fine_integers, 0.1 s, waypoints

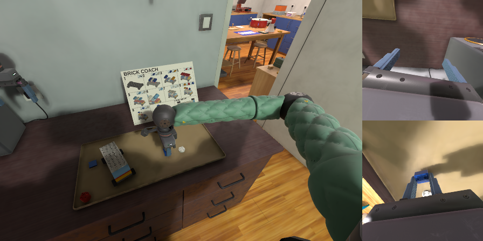R 583 -44 34, 0 0 -100, 98 17 0, 30. L 775 520 262, 0 0 -100, 0 100 0, 110. Camera 145 -14 607, 73 -16 -66, -21 -98 0
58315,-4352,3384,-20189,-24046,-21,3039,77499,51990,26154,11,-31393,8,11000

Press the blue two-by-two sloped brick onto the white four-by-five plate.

57885,-3305,5095,-21060,-23252,-36,0,77503,52023,26135,12,-31405,-2,11000
